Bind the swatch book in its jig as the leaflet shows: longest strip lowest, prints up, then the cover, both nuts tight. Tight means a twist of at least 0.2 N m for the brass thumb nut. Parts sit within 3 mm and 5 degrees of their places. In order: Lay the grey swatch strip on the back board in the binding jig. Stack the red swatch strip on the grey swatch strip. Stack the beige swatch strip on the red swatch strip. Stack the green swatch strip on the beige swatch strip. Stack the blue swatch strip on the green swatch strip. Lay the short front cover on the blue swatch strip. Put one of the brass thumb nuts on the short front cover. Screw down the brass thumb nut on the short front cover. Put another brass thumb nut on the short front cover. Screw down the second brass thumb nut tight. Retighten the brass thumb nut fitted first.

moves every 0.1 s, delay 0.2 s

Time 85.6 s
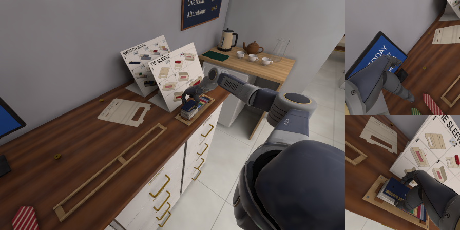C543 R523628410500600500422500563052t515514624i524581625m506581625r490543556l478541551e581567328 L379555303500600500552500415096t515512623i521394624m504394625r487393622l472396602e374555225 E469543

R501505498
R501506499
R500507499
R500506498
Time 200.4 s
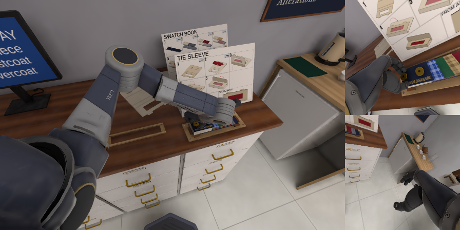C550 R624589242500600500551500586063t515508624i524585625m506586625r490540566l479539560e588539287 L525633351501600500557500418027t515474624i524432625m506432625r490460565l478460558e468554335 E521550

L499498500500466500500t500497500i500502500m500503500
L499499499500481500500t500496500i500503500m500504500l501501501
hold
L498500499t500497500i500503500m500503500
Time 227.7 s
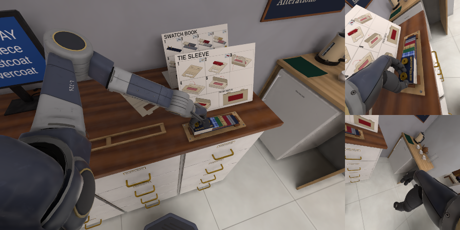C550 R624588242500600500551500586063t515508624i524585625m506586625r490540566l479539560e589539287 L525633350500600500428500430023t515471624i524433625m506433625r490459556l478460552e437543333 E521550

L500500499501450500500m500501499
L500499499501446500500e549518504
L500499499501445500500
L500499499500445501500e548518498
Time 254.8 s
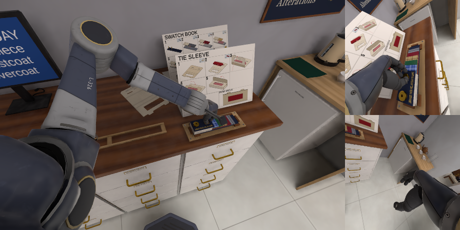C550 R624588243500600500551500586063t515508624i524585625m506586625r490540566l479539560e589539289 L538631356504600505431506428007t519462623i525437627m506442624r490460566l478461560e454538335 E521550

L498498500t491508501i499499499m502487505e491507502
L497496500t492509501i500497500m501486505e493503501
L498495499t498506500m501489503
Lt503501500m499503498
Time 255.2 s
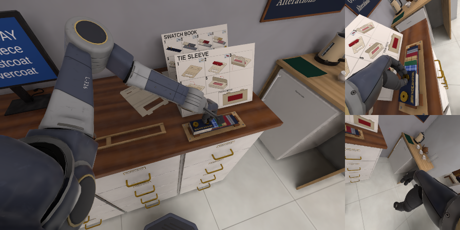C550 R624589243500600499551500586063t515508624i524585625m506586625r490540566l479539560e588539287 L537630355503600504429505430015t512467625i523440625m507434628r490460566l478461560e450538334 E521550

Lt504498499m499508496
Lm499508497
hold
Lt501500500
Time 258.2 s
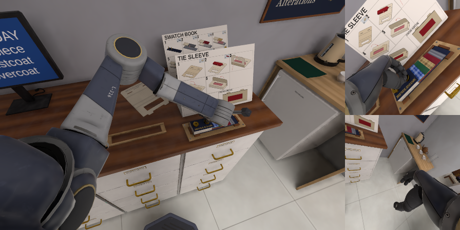C550 R624589243500600500551500586063t515508624i524585625m506586625r490540566l479539560e589539289 L538631357502600508495508400000t517456622i523444624m506443624r490459566l479461559e469546336 E521550

L497518496498535502500t495523505i503490503e475497501
L497518496498535502500t494525505
L496517496498532502500t494528505i500503499m501493503
L495517496498520502500t493530505i498506498
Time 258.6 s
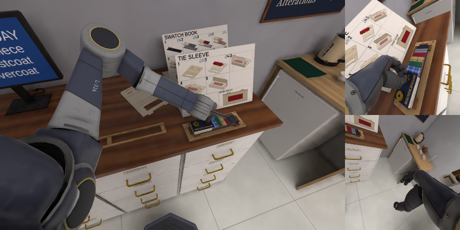C550 R624589243500600500551500586063t515508624i524585625m506586625r490540566l479539560e589539288 L539631356504600506447508415002t518456621i525435627m506442624r490459566l479461559e457541336 E521550

L494517496499508502500t493532505m501492504
Lt493534505
Lt495525505m500494503
L494516496t497509503i500503499m500499501r500500499
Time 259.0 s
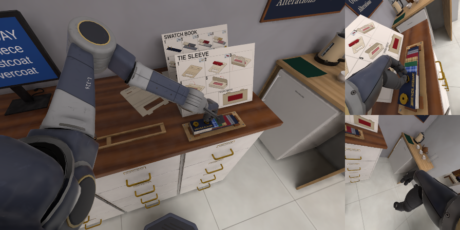C550 R624588243500600500551500586063t515508624i524585625m506586625r490540566l479539560e588539288 L539631356505600505429507430000t517456621i524440625m506443624r490459566l479461559e452538335 E521550

L493514496t498504502m500500501r500500497l500500498
L493510496m500501500
L494504497r500500497l500500497
L494499497t498505502
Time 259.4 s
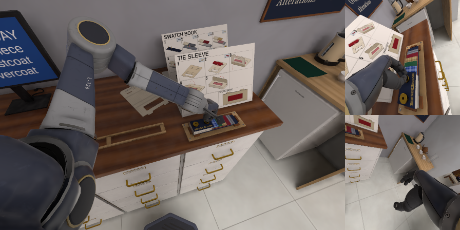C550 R624588243500600500551500586063t515508624i524585625m506586625r490540566l479539560e588539288 L538631356505600505429507430000t517455621i524443625m506441624r490459564l478460558e451538334 E521550

L495496497t498507502i499500500m500500501l501500500
L496494497t498510502i500497500m500497501r500500502l501500502
L498495498t499510502i500495501m500495501l501501503
Lm500496501l500500502
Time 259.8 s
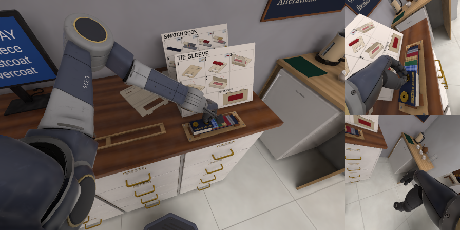C550 R624588242500600499551500586063t515508624i524585625m506586625r490540566l479539560e588539287 L537630354503600504429505430002t516460623i523443625m506442624r490460562l479460556e451536333 E521550

Lr500500502l500500502
hold
hold
hold
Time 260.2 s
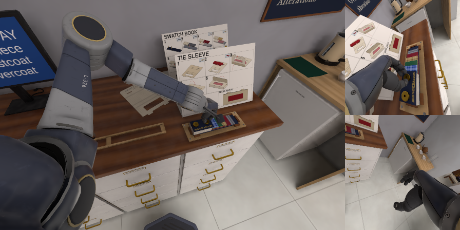C550 R624588242500600500551500586063t515508624i524585625m506586625r490540566l479539560e588539287 L537629355503600504429505430015t515468624i523438625m506438625r490460565l479461559e450535333 E521550

L498500498500486500500t500497500i500501500m500501500
L498500498500472500500t501491498i500504499m500504499r500500499l500500499
L500500498500467499500t500497499i500502499m500502499r499500500l500500499e523511503
L501500498500467500500t501492497i499505498m500504498r500500498l500500498
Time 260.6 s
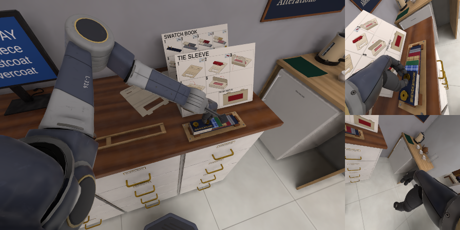C550 R624588242500600500551500586063t515508624i524585625m506586625r490540566l479539560e589539287 L537629354503600504439505421013t515467624i523439625m506439625r490460566l479461560e451537333 E521550

L501499499501467500500t500501500i500499500m500500501r500500501l500500501
L500500499501467500500t500495499i500502500m500503500r500500499l500500499e532510498
L500499499500467500500t501490497i500504499m500505498r500500497l501500497
L499500499500469501500t501488496i499506498m500506497r500500497l501500497e530510495
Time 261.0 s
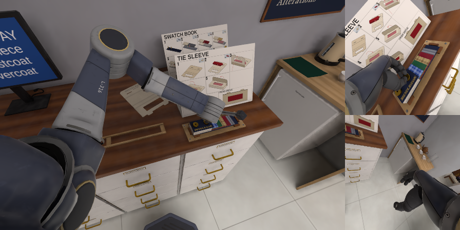C550 R624589242500600500551500586063t515508624i524585625m506586625r490540566l479539560e588539287 L537630354501600505485506401004t516461622i523442624m506441625r490460565l479461559e462542334 E521550

L499503499500481501500t499508502i500498501m500497501r500500502l500500502
L499507499t499511504r500500502l500500503
L499509499m500496502r500500502l500500502
L498511499t500506502r500500501l500500501
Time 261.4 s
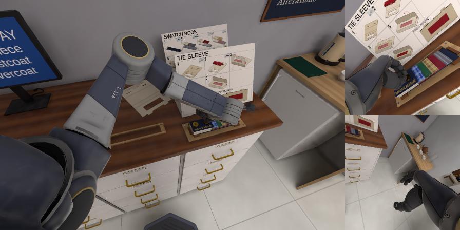C550 R623588242500600500551500586063t515508624i524585625m506586625r490540566l479539560e588539287 L537630354499600505520505402000t515458622i523443624m506444624r490460564l479461558e473545333 E521550

L498515499t500507502
L498518500499502501500t500509502
L497518500499514501500t500510503e491504503
L497518500499527501500t501511504i501499501e479498505
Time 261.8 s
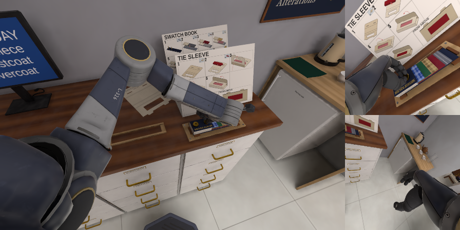C550 R624589243500600500551500586063t515508624i524585625m506586625r490540566l479539560e589539289 L538631355500600507520507402003t515459622i523442625m506441625r490460566l478461560e474547334 E521550

L496518500498533501500t500505502i501500500e474496505
L496518500498534501500t500500501i500502499m500502499r500500498l501500498e473496504
L496518499499535502500t499498500i500503499m500503499r500500497e473498503
L496518499499535502500t498500501i500502500m500501500l501500497e474500502
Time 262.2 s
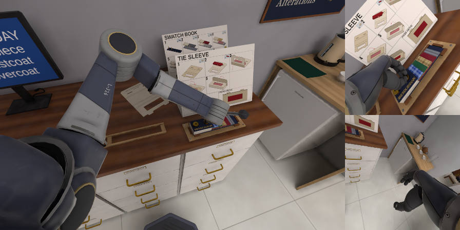C550 R624589243500600500551500586063t515508624i524585625m506586625r490540566l479539560e589539289 L538631356502600506483507402002t518459622i523442625m506442624r490460566l478461560e467544336 E521550

L496518499499534502500t497501500m500501500r500500497e477499501
L496517498499532502500t496502501r500500497l500500497e480503501
L496517497499520502500t495503501m500499500r500500497
L496517496498508502500t495504502i501499501m500498501r500499498l500499498
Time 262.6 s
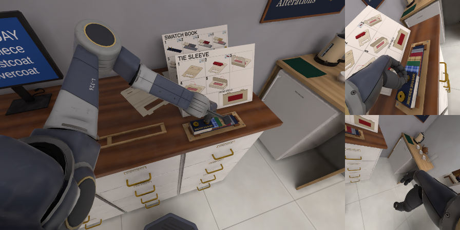C550 R624589243500600500551500586063t515508624i524585625m506586625r490540566l479539560e589539289 L538631356505600506438508422000t521457621i523444624m506445624r490460562l479461556e455539335 E521550

Lt495505502i501498501
L496517495499501502500l500499500
Lt494506502r499499501
Lm500498501l500500501
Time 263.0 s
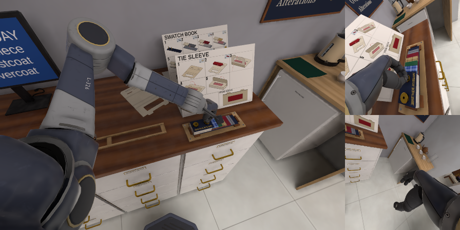C550 R624589243500600500551500586063t515508624i524585625m506586625r490540566l479539560e589539288 L538631356505600505429507430000t521456621i522445624m506444624r491459559l479460554e451538335 E521550

L496516496r500500502
L496514496l500501501
L496511495
L496505495
L496499496m500499501l501500500
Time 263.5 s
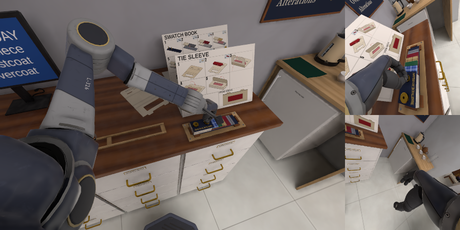C550 R624589243500600500551500586063t515508624i524585625m506586625r490540566l479539560e588539288 L538631356506600505429508430000t521456621i522444624m506444624r490459561l478460555e451538335 E521550

L497497496t497507502i501498501m500499501r500500501l501500501
L498495497t498508502i500497501m500497501r500500502l500500502e498500500
Lt499508501i500495500m500495500l500500504
L499498498i500496500m500496500r500500502l500501502
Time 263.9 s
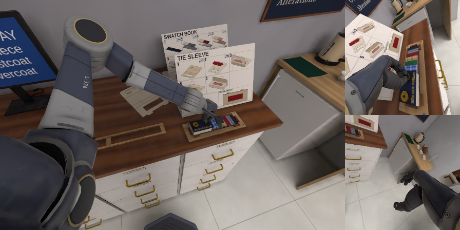C550 R624589242500600499551500586063t515508624i524585625m506586625r490540566l479539560e588539287 L537630354504600504429506430003t516461623i523442625m506442625r490459562l479461556e450537333 E521550

Lr500500502l500500502
hold
L499500499500498500500t500497500i500503500m500503500r500501502
L499500499500486500500t501494499i500502499m500503499r500501500l501500500
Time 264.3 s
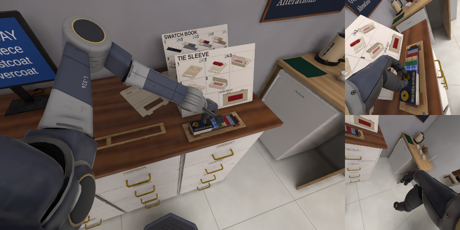C550 R624589242500600500551500586063t515508624i524585625m506586625r490540566l479539560e589539287 L537630354504600504429506430015t515468624i524438625m506438625r490459564l479461559e450537333 E521550

L500500498500474500500t500498500i500502500m500503500r500500501e516510503
L500500498500468500500t501494499i500503500m500503499r500500499
L501499498500467500500t501487495i499507498m500507497r500500497l500500497e530507500
L500500499500467500500t500499500i500501500m500501500r499500500l499500500
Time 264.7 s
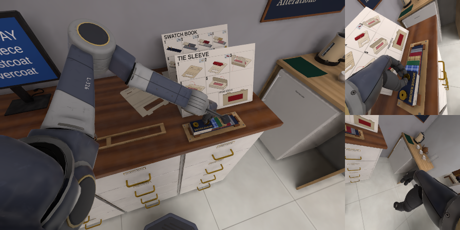C550 R624589242500600500551500586063t515508624i524585625m506586625r490540566l479539560e589539287 L537630354503600504444505417009t515464623i524440625m506441625r490460566l479461560e453539334 E521550

L500500499501467500500t499506502m500497502l500500501
L500500499500467500500m500496502r500500502e532511497
L500500499500469501500
L499503499500481501500
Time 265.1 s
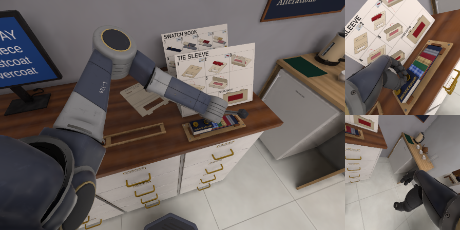C550 R624588242500600500551500586063t515508624i524585625m506586625r490540566l479539560e588539287 L537629354501600505491506401003t515461623i523442625m506443625r490460565l478461559e465543334 E521550

L499507498
L498509500501499500500
L498511499
L498514499i501498501m500498501
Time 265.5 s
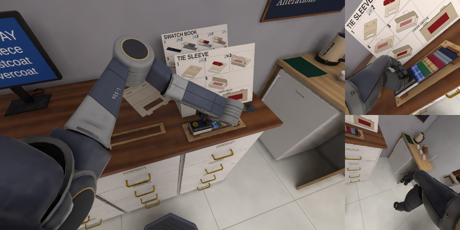C550 R623589242500600500551500586063t515508624i524585625m506586625r490540566l479539560e588539287 L537631354499600505520505402009t515465624i523442625m506442625r490460566l479461560e473547333 E521550

L498517499498503501500i501497501e502506500
L498517498497515501500i501496502e492500502
L498517498497527501500t501499500m501496502e479499505
L498517498497533501500t500498500i501495503m501496503e474496505
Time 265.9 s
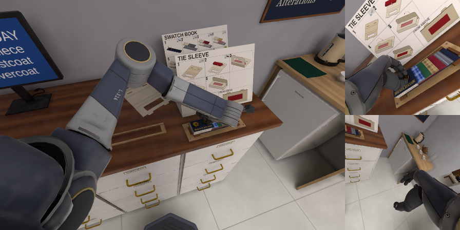C550 R624589243500600500551500586063t515508624i524585625m506586625r490540566l479539560e589539289 L538631356499600508520508402008t515466624i523444624m506443624r490460566l479461560e474547334 E521550

L498517497497535501500m501495503e473497504
L498518497498535501500t497498500i502494503e472498503
L499518497498535501500t496499500i503494502m500495502e474499502
L499518497497536502500t494499500i503493502m500495502
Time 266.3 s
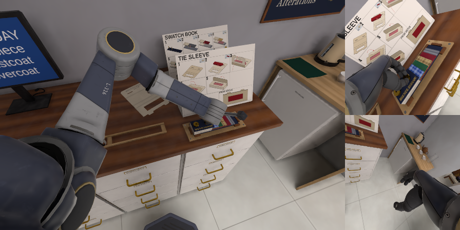C550 R624589243500600500551500586063t515508624i524585625m506586625r490540566l479539560e589539289 L538631356502600507477508403007t518466624i522443625m507443625r490460566l479461560e464542336 E521550

L499518496498533502500t493500500m500495502
L497517499499521502500t493501500i501498500
L497517500t493503501i499503499
Lt492504501m501494504
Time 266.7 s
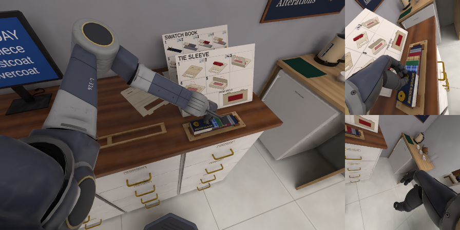C550 R624589243500600500551500586063t515508624i524585625m506586625r490540566l479539560e589539289 L538631356505600505434507425008t518462624i525437627m506442624r490460566l479461560e453538335 E521550

Lt491504501i499503499
Lt491505501m501493504
L497514501t490505501
L496511501t490506501m501492505
L496505501t489506501
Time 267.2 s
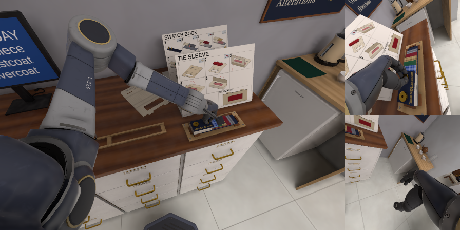C550 R624589243500600500551500586063t515508624i524585625m506586625r490540566l479539560e589539289 L538631356504600505429507430006t518462624i524441626m506443624r490460566l479461560e453537335 E521550

L496500501t489510501i500497500m501488505e492505501
L496497501t493511501m501487504e492505501
L497495500t503503500m501486504
Lt507498500m500495501
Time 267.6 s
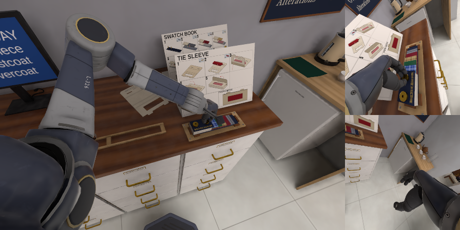C550 R624589243500600500551500586063t515508624i524585625m506586625r490540566l479539560e588539288 L537630355503600504429505430011t508468625i524440625m506442625r490460566l479461560e451537334 E521550

Lt507496500m499505498
Lm499508497
Lm500506497
L499500499500498500500t501498499i500501500m500504498
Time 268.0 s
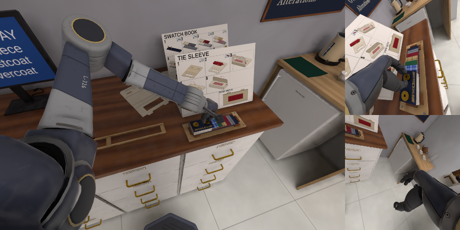C550 R624588242500600500551500586063t515508624i524585625m506586625r490540566l479539560e588539287 L537629354503600504429505430020t513470625i524438626m507431628r490460566l479461560e450537333 E521550

L499500499500486500500t501493498i499503499m500504498l500500499
L500500498500474500500t501497500i500503500m500503500l500501500e517510503
L500500498500468500500t501495499i499503499m500502499l500500499
L501499499501467500500t501489496i499506498m500505498r500500497l500500498e528509501
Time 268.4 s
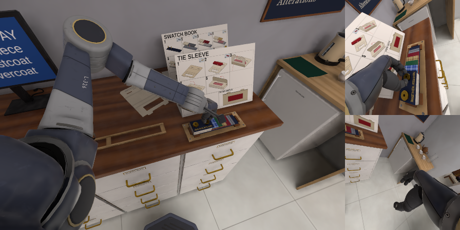C550 R624588242500600500551500586063t515508624i524585625m506586625r490540566l479539560e588539287 L537629354503600504435505424012t515466624i524439625m506439625r490460566l479461560e451538334 E521550

L501500499501467500500t500501500i500500501m500501500r499500500l500499500
L501500498500467500500i501498501r500500501l500500501e533510498
L499500499500467500500
L499501499500469500500m500499501
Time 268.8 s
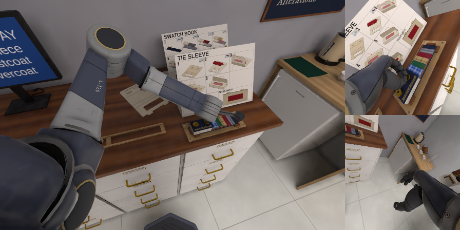C550 R624588242500600500551500586063t515508624i524585625m506586625r490540566l479539560e588539287 L537629354501600506478506403000t516458622i523444624m506443624r490460564l478461558e462542334 E521550

L499503499500481500500e521508496
L499506499
L498508500
L498511499
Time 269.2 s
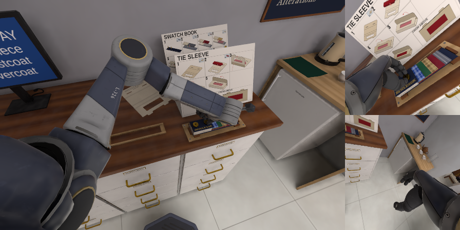C550 R624589242500600500551500586063t515508624i524585625m506586625r490540566l479539560e588539287 L537630354499600505520505402009t515465624i524441625m506441625r490460566l478461559e473546333 E521550

L499514498
L499517498499503501500m500498501
L498518498498514501500i500498501
L498517498497527501500i500497501e479498505
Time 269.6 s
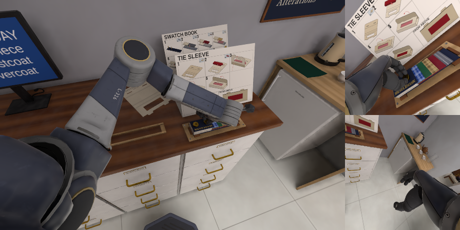C550 R624588243500600500551500586063t515508624i524585625m506586625r490540566l479539560e589539288 L538631355500600507521507402008t515465624i524442624m506442624r490460566l478461559e474547334 E521550

L497517498497533501500t500496499i500500501m500500501r500500499l501500499e473495505
L498517498497535501500t499491498i500502500m500502500r500500497l501500497e472497504
L497517499498535501500t498494499i500503499m500501500e472498503
L496517499499534501500t498494499r500500497l500500497e473499502
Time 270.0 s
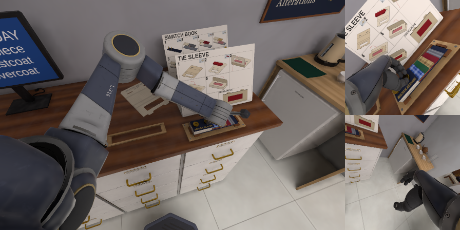C550 R624589243500600500551500586063t515508624i524585625m506586625r490540566l479539560e589539289 L538631356501600507489508401007t518464623i523440625m506443624r490460566l479461559e467544336 E521550

L495516501499534502500t498494499i500504499m500499501r500500497l500500498e476499501
L495516503499532501500t498495499r500500497l501499498e481498500
L495515504499520501500r500500497l501499498e490500500
L495514504500508501500t496498499i500502499r500500497l500499498
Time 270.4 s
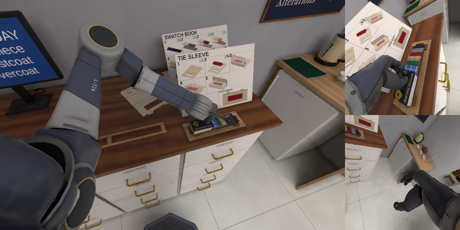C550 R624589243500600500551500586063t515508624i524585625m506586625r490540566l479539560e589539289 L538632355503600505442506419001t519460622i523441625m506446622r490460562l479461556e455540336 E521550

Lt496499500i500501500m501496503l500500498
Lt495500500m501495503r499499499l500499499
hold
L495511503i500500499r500498500l500499500
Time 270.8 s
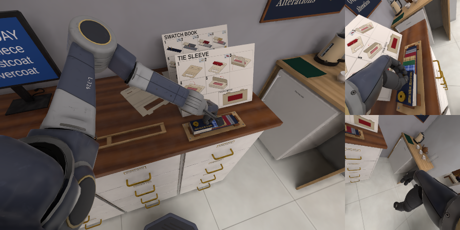C550 R624589243500600500551500586063t515508624i524585625m506586625r490540566l479539560e588539289 L538632355505600504428506431000t520460622i524442625m506449621r491460559l479460553e452537335 E521550

L496508503t495500501
L496502503r500499500e495504501
L496496503t495500500e491505501
L496494503t495502500i500500501m500495503r500500502l500500502e493501500
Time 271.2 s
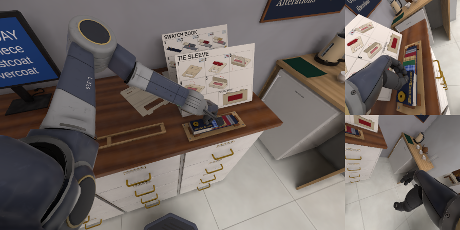C550 R624589243500600500551500586063t515508624i524585625m506586625r490540566l479539560e588539288 L538632354504600504428506430000t521460623i524442624m506448621r490458558l479459553e452537335 E521550

L496494501t495505500i500498501m500495502r500501504l500500503e495499500
Lt497507501i500497501m500494501l501502505e498498500
L498498497i500497500l500501503
Lr500500502
